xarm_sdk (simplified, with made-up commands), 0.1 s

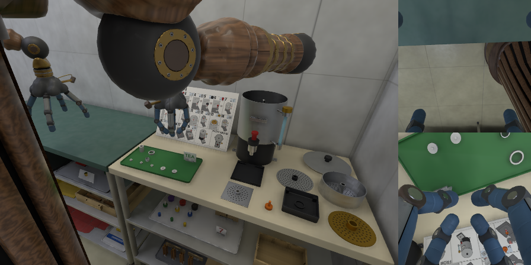R 511 -10 158, 1 -2 -100, 90 44 0, 32, tips 0 -25 179, 26 0 179, 0 26 179, -25 0 179. L 354 475 188, 1 0 -100, 68 -74 0, 195, tips 0 110 179, 110 0 179, 0 -110 179, -110 0 179. Base. Camera -147 -403 548, 82 34 -46, 39 -92 2
right.set_servo_cartesian([510.7, -10.1, 158.3, -180.0, 1.1, 116.2])
right.set_gripper_position(138)
right.move_thumb(0.0, -25.4, 178.8)
right.move_index(25.8, 0.2, 179.0)
right.move_middle(0.2, 25.8, 178.7)
right.move_ring(-25.5, 0.2, 178.9)
left.set_servo_cartesian([354.4, 475.2, 188.4, 179.9, -0.5, 42.6])
left.set_gripper_position(850)
left.move_thumb(0.0, 109.8, 178.8)
left.move_index(109.8, 0.0, 178.8)
left.move_middle(0.0, -109.8, 178.8)
left.move_ring(-109.8, 0.0, 178.8)
base.move(0.0, 0.0, 0.0)

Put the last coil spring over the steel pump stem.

right.set_servo_cartesian([488.2, 28.8, 126.6, -180.2, 0.4, 115.7])
right.set_gripper_position(139)
right.move_thumb(0.0, -25.6, 178.8)
right.move_index(25.9, 0.2, 179.0)
right.move_middle(0.5, 25.5, 178.9)
right.move_ring(-24.7, 0.2, 178.8)
left.set_servo_cartesian([354.3, 475.0, 188.4, 179.8, -0.5, 42.6])
